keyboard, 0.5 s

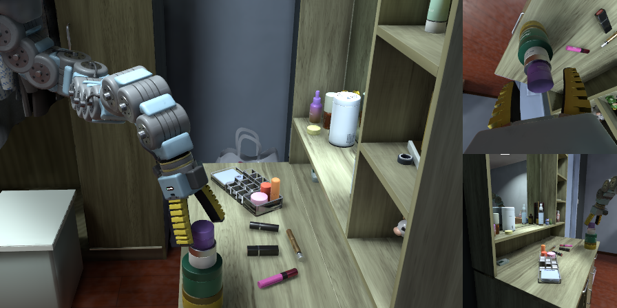R -48 575 811, 34 91 -23, 56 0 83, 79. Base. Camera 761, 1 45 90, 100 -1 0

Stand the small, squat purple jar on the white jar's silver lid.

> a35 r71 w24 z13
